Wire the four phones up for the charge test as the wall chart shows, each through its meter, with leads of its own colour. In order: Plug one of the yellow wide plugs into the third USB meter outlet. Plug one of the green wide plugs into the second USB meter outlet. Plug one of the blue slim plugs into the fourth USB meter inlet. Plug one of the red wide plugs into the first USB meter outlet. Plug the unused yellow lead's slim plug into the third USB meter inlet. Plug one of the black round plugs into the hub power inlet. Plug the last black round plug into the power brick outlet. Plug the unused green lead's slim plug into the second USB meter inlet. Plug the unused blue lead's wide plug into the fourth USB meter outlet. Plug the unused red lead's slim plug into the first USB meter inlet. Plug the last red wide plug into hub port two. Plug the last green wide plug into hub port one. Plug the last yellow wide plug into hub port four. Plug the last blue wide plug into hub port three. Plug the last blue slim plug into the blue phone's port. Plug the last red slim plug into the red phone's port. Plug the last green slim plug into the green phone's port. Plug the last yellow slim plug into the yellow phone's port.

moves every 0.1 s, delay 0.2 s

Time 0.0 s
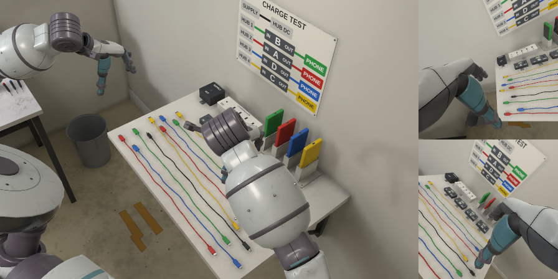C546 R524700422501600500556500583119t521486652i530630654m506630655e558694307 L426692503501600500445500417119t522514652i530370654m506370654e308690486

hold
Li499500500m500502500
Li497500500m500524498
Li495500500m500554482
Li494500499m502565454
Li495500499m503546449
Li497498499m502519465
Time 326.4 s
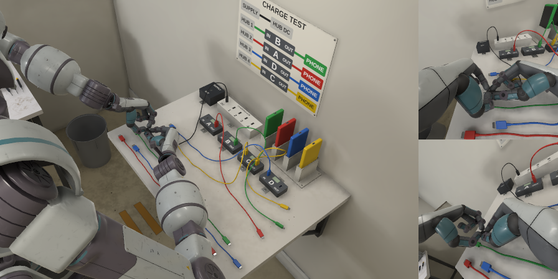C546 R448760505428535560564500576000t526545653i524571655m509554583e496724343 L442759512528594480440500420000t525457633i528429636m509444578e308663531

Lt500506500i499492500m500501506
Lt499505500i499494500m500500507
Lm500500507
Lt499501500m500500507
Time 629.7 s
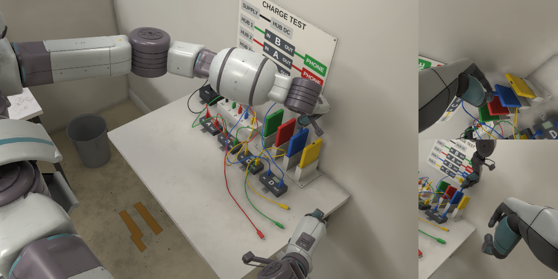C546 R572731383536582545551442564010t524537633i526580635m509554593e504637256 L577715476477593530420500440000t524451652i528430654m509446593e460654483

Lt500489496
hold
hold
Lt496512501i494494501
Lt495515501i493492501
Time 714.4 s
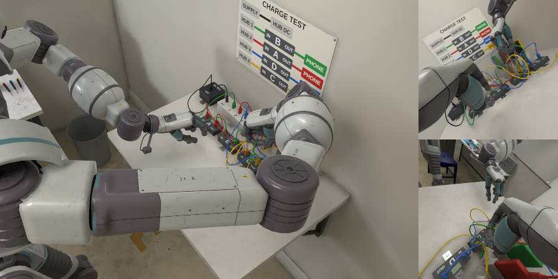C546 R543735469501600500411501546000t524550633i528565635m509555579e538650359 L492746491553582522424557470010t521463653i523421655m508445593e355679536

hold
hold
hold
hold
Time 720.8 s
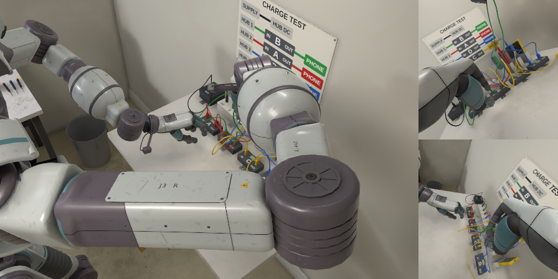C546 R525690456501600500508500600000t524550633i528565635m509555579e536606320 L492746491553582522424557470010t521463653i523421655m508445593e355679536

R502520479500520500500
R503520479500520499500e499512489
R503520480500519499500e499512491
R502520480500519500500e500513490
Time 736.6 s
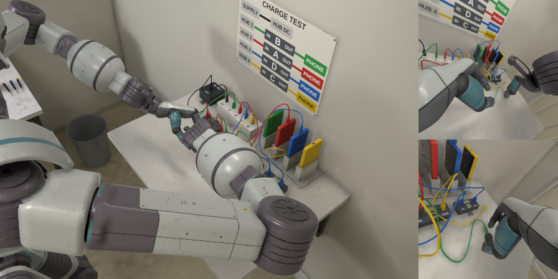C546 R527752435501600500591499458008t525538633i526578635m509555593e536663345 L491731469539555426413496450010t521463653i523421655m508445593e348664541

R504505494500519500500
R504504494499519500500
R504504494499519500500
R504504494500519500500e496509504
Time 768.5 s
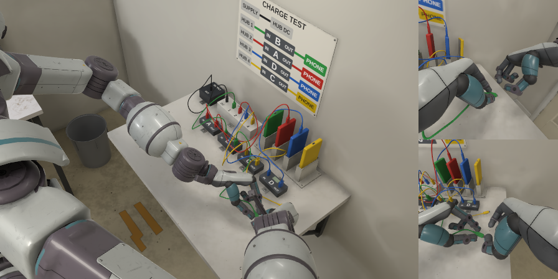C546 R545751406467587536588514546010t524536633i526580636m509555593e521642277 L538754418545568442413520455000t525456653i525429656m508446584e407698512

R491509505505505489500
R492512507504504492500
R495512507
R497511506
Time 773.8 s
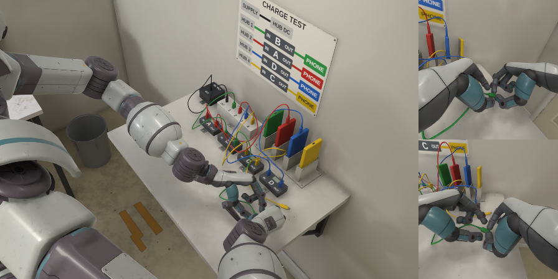C546 R541759409486588545592494540000t524543633i528570636m509555579e517655275 L538754418545568442413520455012t521465653i523419655m508445593e407698512

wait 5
L501501499497500504500
L502501499495501508500
L503501499494501510500
L502501499495501510500
L500502498497501507500e514481504
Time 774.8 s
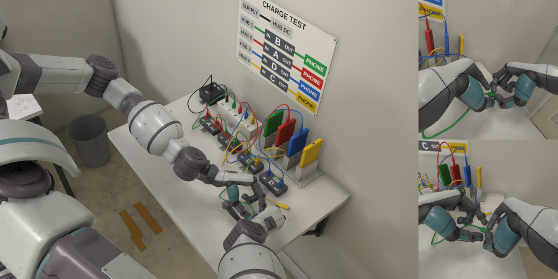C546 R541758409486588545592494540000t524543633i528570636m509555579e517655275 L538754417541568440412514455012t521465653i523419655m508445593e409696512

hold
Lm500500501
L500500500
hold
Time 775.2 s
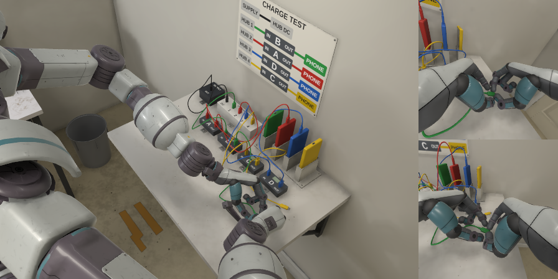C546 R541759409486588545592494540000t524543633i528570636m509555579e517655275 L538755417534569436410503456012t521465653i523419655m508446592e414689514

hold
hold
hold
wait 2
Lt500499500
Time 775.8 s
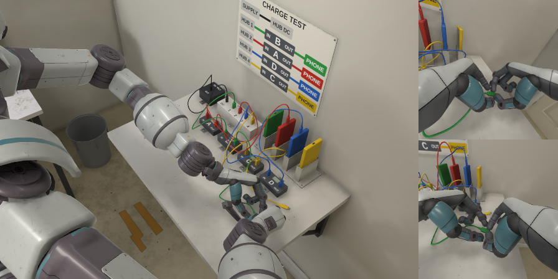C546 R541759409486588545592494540000t524543633i528570636m509555579e517655275 L538755417534569436410503456012t521465653i523419655m509446593e414689514

Lt500495500i500504500
Lt500495500
Lt500495500i500505500
Lt500495500i501505500
Lt500496500i501506500
Lt500501500i501506500
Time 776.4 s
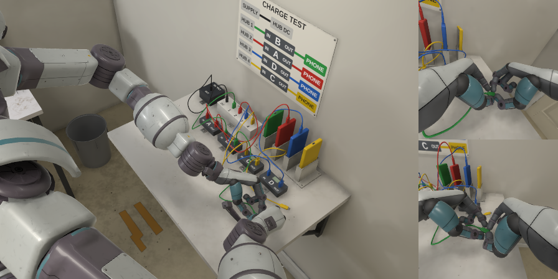C546 R541759409486588545592494540000t524543633i528570636m509555579e517655275 L538755417534569436410503456003t521459653i523424655m509446593e414689514

Lt500501500i501507500
L500500499i501508499
Li501509499
Li501509498
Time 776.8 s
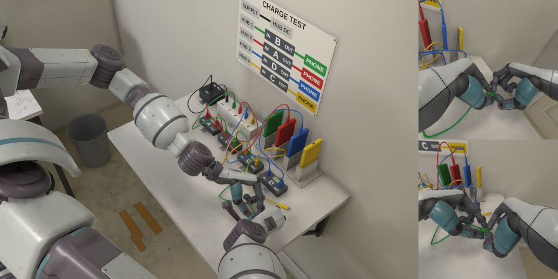C546 R541759409486588545592494540000t524543634i528570636m509555579e517655275 L538755417534569436411503455003t521459654i524427656m509446593e414689514

Lt500493498m500500499
Lt501487496i502514495m500500496
Rt502509496m500501500 Lt502481494i504519492
Li504520492m500500496
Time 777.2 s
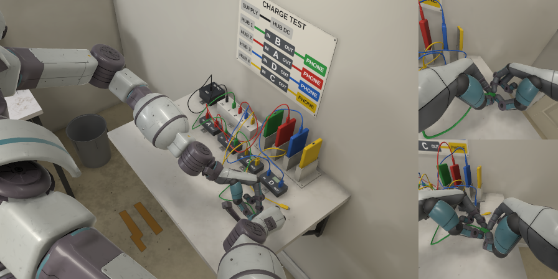C546 R541759409486588545592494540000t524543634i528570636m509555579e517655275 L538755417534569436411503455001t521459653i524430656m509445593e414689514

Lt502482495m500500496
Lm500500496
Lm500500496
hold
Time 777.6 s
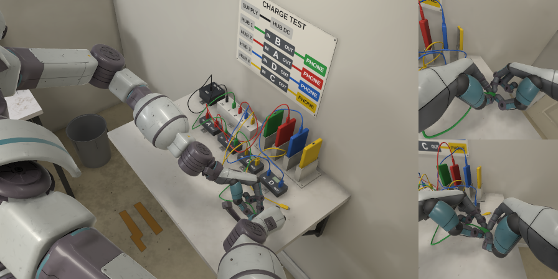C546 R541758409486588545592494540000t525542634i528569635m509556579e517655275 L538755417534569436411503455000t521457653i526430656m509445586e414689514

Lm500500496
Rt501509495i501494497
Lm500500496
Lt505484495m500499497
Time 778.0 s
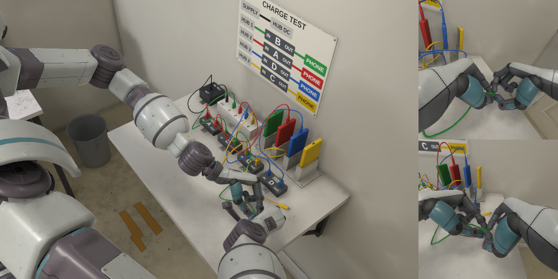C546 R541758409486588545592494540000t525542634i528569635m509556579e517655275 L538755417534569436411503455000t521457653i526430656m509445582e414689514

Lt506484495i501516495
Lt506484495
Lt506484495
hold
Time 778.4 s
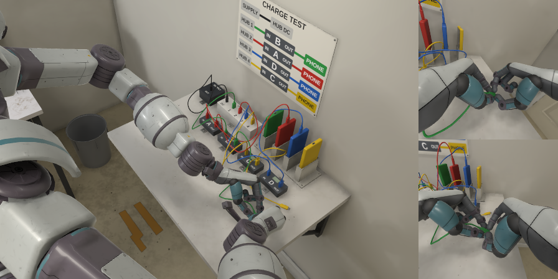C546 R541758409486588545592494540000t525543634i528569636m509556579e517655275 L538755417534569436411503455000t523457653i525430656m509444579e414689514

Li503517494
hold
hold
hold
hold
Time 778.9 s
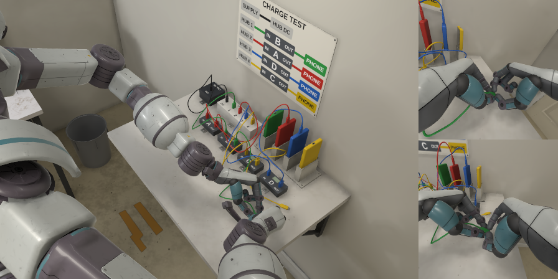C546 R541758409486588545592494540000t525543633i528570636m509556579e517655275 L538755417534569436411503455000t524457653i525430656m509444579e414689514

Rt500506497i500495497
Rt500501499i500499499
Rt500499500i500501500
hold
Rt500499500i500502500
Rt500498500
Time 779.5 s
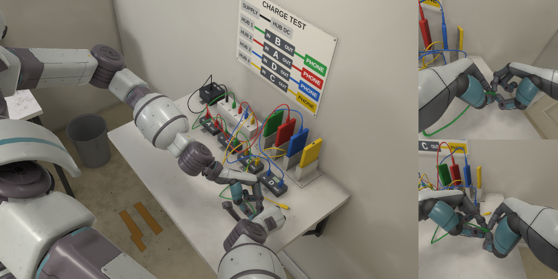C546 R541758409486588545592494540000t524542633i528570635m509556579e517655275 L538755417534569436411503455000t525457653i525430656m509444579e414689514

Rt501495500i500505501
Rt500491501i499512501m500499505
Rt500491500i498513500m500498509
Rt500493501i498510500m500498509
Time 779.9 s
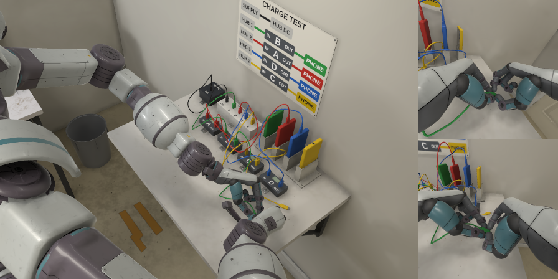C546 R541758409486588545592494540005t525539633i528572635m509556579e517655275 L538755417534569436411503455000t525457653i525430656m509444579e414689514

Rt500496501i498505500m500500507
R499500500t500498500i499499500m500501505
Ri500496500
R500500500t500499500m500500502
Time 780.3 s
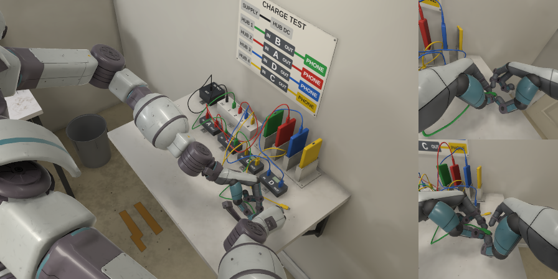C546 R541758409486588545591494540016t524532633i525585635m509554590e517655275 L538755417534569436410503456000t524457653i525430656m509444579e414689514

R501497497501500500500t501500500i500497500
R504488489505500502500t501501500
R508481480509499504500t500502501i500499500
R513480470512499505500t500503501
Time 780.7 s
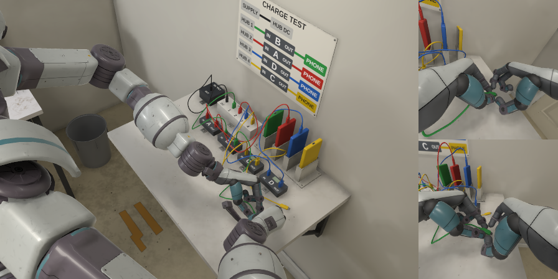C546 R541757409486588546591494540015t524532632i526580635m509554592e516654273 L538755417534569436410503456000t525457653i525430656m509444579e414689514

R513484469511499505500t500503501
R509491479t500503500
hold
R501500501501500500500
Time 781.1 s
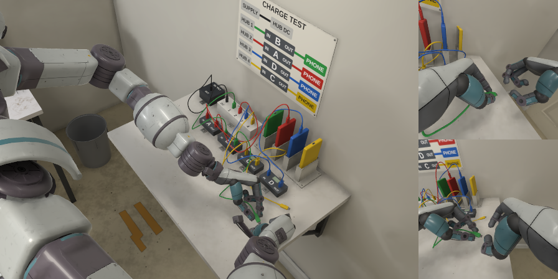C546 R545750399480580557591494540012t524535633i526580635m509554592e510649264 L538755417534569436410503456000t526457653i525430656m509444579e414689514

hold
hold
hold
hold
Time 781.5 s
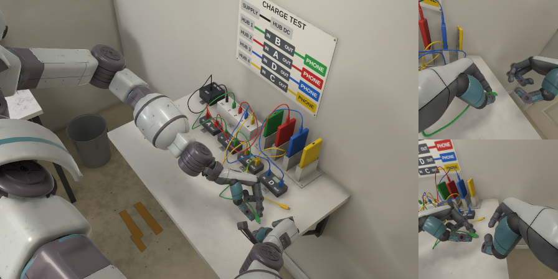C546 R546750398480579558591494540010t524536633i526580635m509554592e508649262 L538755417534569436410503456000t526457653i525430656m509444579e414689514

hold
L499482507504500502500
L497463514508499505500e516451518
L497447519511498507500e521430521
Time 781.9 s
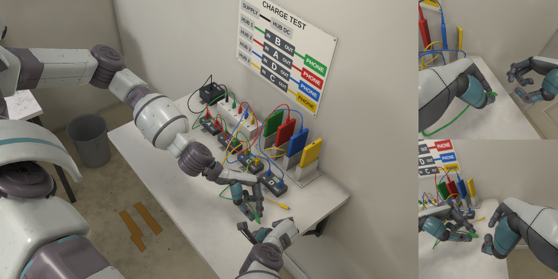C546 R546749397480579558591494540010t524536633i526580635m509554592e508649262 L538755417534569436410503456000t526457653i525430656m509444579e414689514

L495447519512498508500e521426517
L496444520514499508500e520424513
L496444520514499509500e518424509
L497444520513499509500e515425505
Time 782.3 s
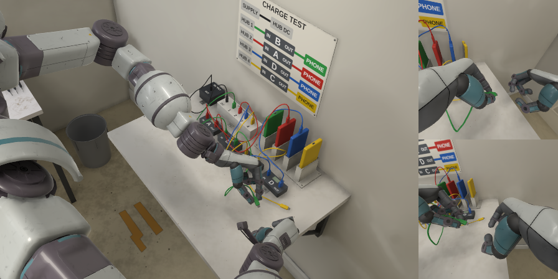C546 R546749398480579558591494540010t524536633i526580635m509554592e508649262 L537737424530579446412502453000t526457653i525430656m509444579e420667521

L497444521513499509500e511427501
L497445522514499509500e509429498
L499447524514498509500e507432495
L506457532515498509500e506441492
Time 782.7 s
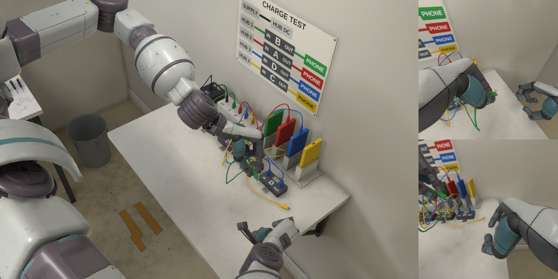C546 R546749398480579558591494540010t524536633i526580635m509554592e508649262 L535715433522590462412501452000t526457653i525430656m509444579e425638524

R499497500500500499500 L514468541515498509500e505452490
R494490497498499494500 L520483548515498510500e506466489
R488482495497497489500 L523494551514498509500e508478489
R485475493497495485500 L525497552513499508500e510484489
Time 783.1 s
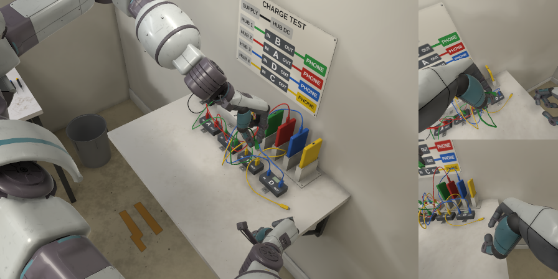C546 R546749397480579558591493540010t524536633i526580635m509554592e508649262 L537698446513597480414501449000t526457653i525430656m509444579e427615522

R484474493496495484500 L525499552513499508500e512488488
R487475496496495483500 L525499551513498507500e514491487
R492477500497495483500 L525498550513498507500e515494485
R498484503497495483500 L525500551514498507500e517497484
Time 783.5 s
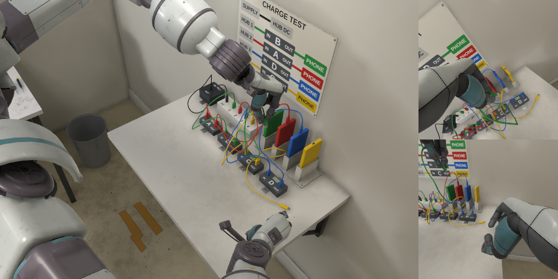C546 R541741395492584554586479546010t524536633i526580635m509554592e504644257 L546696468500600498415499448000t526457653i525430656m509444579e431608518

R504487507496495483500 L526501551514498507500e519500482
R510493512496495484500 L524511546514498507500e523507480
R515495517497494484500 L521521539515498507500e525515478
R519498519497494483500 L513535523514499506500e523532483
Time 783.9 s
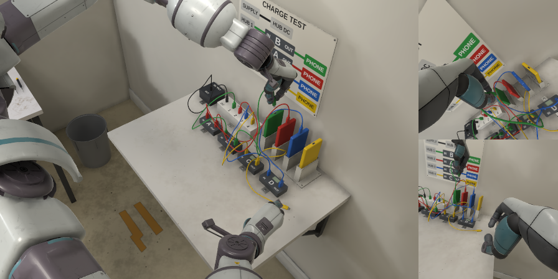C546 R540733395510587549575461553010t524536633i526580635m509554592e503642255 L555696489489598516416500445000t526457653i525430656m509444579e438607511

R521500521496495483500 L506544508511499505500e519537486
R521500520496496484500 L501539500
R518500518497496486500 L500526499503500501500
R510499510499498491500 L499512499
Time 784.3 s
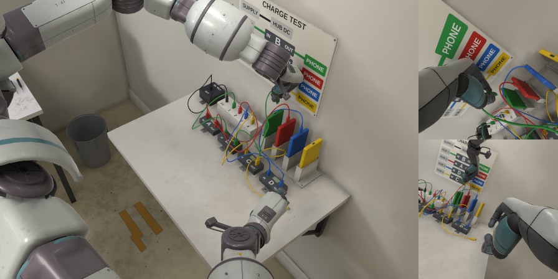C546 R548732402527585546560448561010t524536633i526580635m509554592e507647260 L560708501479593531418501443000t526457653i525430656m509444579e447617504

R503500503 L499506498
hold
L499500499500500499500
R500501500
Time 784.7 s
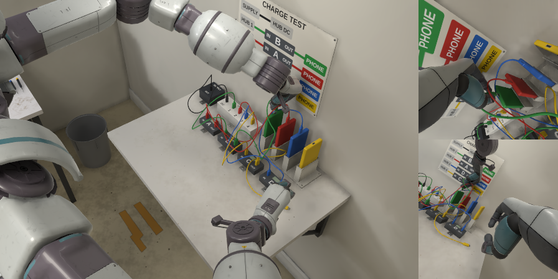C546 R554732407536582544551443564010t524536633i526580635m509554592e510650264 L560715501478592534418501443000t526457653i525430656m509444579e449622502

L500501501
hold
hold
hold
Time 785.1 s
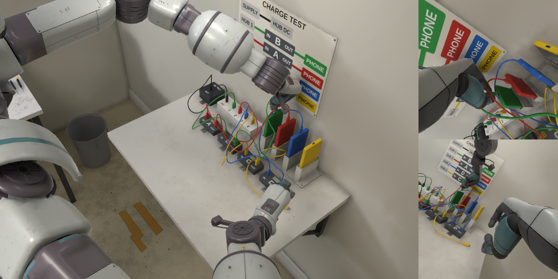C546 R554732407536582545551442564010t524536633i526580635m509554592e510650264 L560715501479592534418502443000t526457653i525430656m509444579e448622503

L501502500501500502500
L502503500502500503500
L502505500502500502500
L501504500
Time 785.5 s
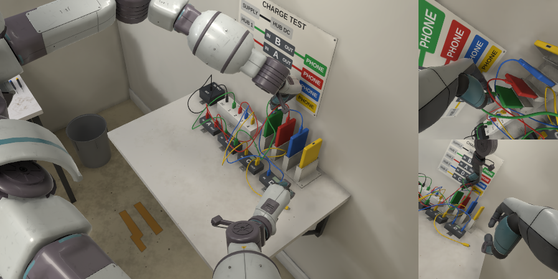C546 R554732407536582545551442564010t524536633i526580635m509554592e510650264 L560715501478591534418501443000t526457653i525430656m509444579e449622502

hold
L499502499
L498502498
L497502498
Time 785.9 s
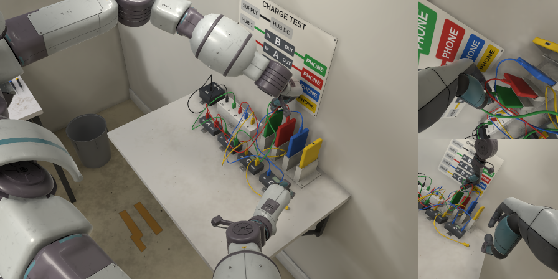C546 R554732407536582545551442564010t524536633i526580635m509554592e510650264 L561717501476590536418501443000t526457653i525430656m509444579e450623501

L498502498
L498502499500501501500
L499501499500503501500
L499501499500505500500
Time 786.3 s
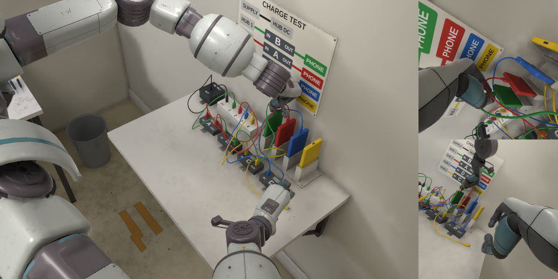C546 R554732407536582545551442564010t524536633i526580635m509554592e510650264 L560717500477590536418501443000t526457653i525430656m509444579e450623501

L500502500500504500500
L502502502500501500500
L503503503499495500500e506502493
L503503502499490500500
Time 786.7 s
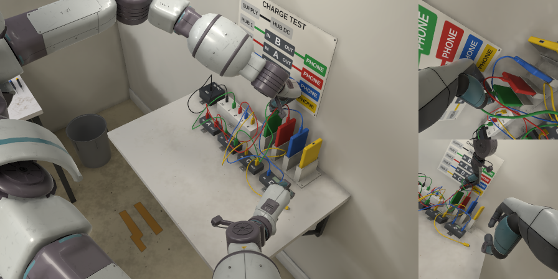C546 R554732407536582545551442564010t524536633i526580635m509554592e510650264 L560717500478590538415501448000t527457653i525430656m509444579e449623502

L501503500500494500500
L500504499500501500500
L499503501500504500500
hold
